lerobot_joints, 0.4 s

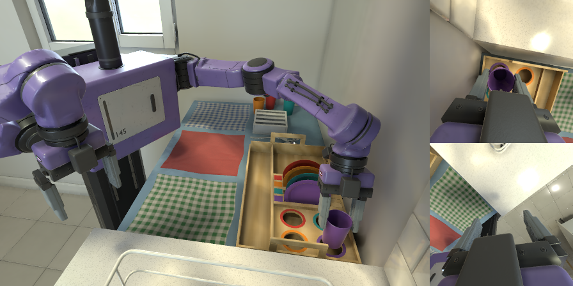R joints 155 70 54 129 -16 -123 97, 348 -260 1067, 0 0 -100, 0 -100 0, 94. L joints 98 13 77 43 -42 -85 -7, 698 86 941, 17 -28 -94, -86 -51 0, 53. Torso joints 691. Base. Camera 764 -383 1405, -56 63 -54, 76 65 -2
{"right_j1.pos": 155.4, "right_j2.pos": 70.4, "right_j3.pos": 53.7, "right_j4.pos": 128.9, "right_j5.pos": -16.1, "right_j6.pos": -122.6, "right_j7.pos": 96.5, "right_grip.pos": 100, "left_j1.pos": 98.0, "left_j2.pos": 12.9, "left_j3.pos": 77.4, "left_j4.pos": 43.2, "left_j5.pos": -42.2, "left_j6.pos": -85.4, "left_j7.pos": -7.5, "left_grip.pos": 56, "t1.pos": 691.3, "forward.pos": 0.0, "left.pos": 0.0, "turn_left.pos": 0.0}

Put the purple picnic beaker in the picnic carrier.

{"right_j1.pos": 155.4, "right_j2.pos": 70.4, "right_j3.pos": 53.7, "right_j4.pos": 128.9, "right_j5.pos": -16.1, "right_j6.pos": -122.6, "right_j7.pos": 96.5, "right_grip.pos": 100, "left_j1.pos": 96.2, "left_j2.pos": 13.4, "left_j3.pos": 76.3, "left_j4.pos": 43.9, "left_j5.pos": -43.4, "left_j6.pos": -82.4, "left_j7.pos": -8.9, "left_grip.pos": 52, "t1.pos": 691.3, "forward.pos": 0.0, "left.pos": 0.0, "turn_left.pos": 0.0}
